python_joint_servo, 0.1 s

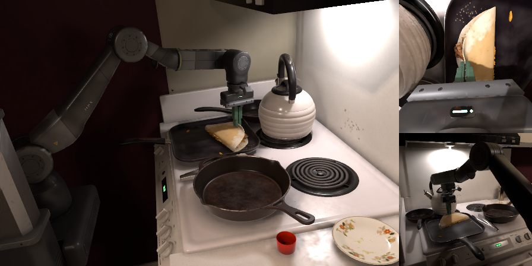R joints 68 60 41 0 82 -83, 252 -657 69, -1 5 -100, -25 97 5, 2. Torso joints 488. Camera -803 -417 557, 90 -8 -43, -14 -98 -10
arm.servo_j([1.193, 1.041, 0.713, 0.007, 1.439, -1.449])
arm.gripper.move(0.002)
torso.move(0.488)

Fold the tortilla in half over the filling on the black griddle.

arm.servo_j([1.194, 1.049, 0.718, 0.007, 1.425, -1.451])
arm.gripper.move(0.005)
